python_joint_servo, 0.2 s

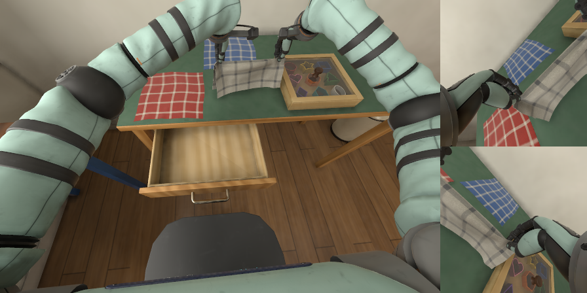R joints 73 57 -37 90 84 -98 69, 655 -252 939, 0 0 -100, 100 0 0, 0, tips 13 39 102, 19 49 104, 4 49 104. L joints 96 16 -52 63 74 -104 91, 656 -56 940, 0 0 -100, -100 1 0, 0, tips 13 -40 102, 21 -45 105, 4 -46 104. Torso joints 163. Base. Head -5 50. Camera 187 -8 1255, 44 -6 -89, -9 -100 2
right.servo_j([1.272, 0.998, -0.641, 1.570, 1.461, -1.706, 1.210])
right.gripper.move(0.000)
right.move_thumb(0.013, 0.039, 0.102)
right.move_index(0.019, 0.049, 0.104)
right.move_middle(0.004, 0.049, 0.104)
left.servo_j([1.679, 0.285, -0.915, 1.104, 1.284, -1.809, 1.596])
left.gripper.move(0.000)
left.move_thumb(0.013, -0.040, 0.102)
left.move_index(0.021, -0.045, 0.105)
left.move_middle(0.004, -0.046, 0.104)
torso.move(0.163)
base.move(0.000, 0.000, 0.000)
head.move(-0.088, 0.872)

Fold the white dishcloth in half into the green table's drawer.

right.servo_j([1.276, 1.002, -0.640, 1.572, 1.469, -1.712, 1.212])
right.move_thumb(0.017, 0.058, 0.091)
right.move_index(0.017, 0.034, 0.097)
right.move_middle(0.004, 0.042, 0.101)
left.servo_j([1.682, 0.285, -0.912, 1.103, 1.289, -1.816, 1.598])
left.move_thumb(0.017, -0.061, 0.090)
left.move_index(0.016, -0.029, 0.097)
left.move_middle(0.004, -0.039, 0.100)
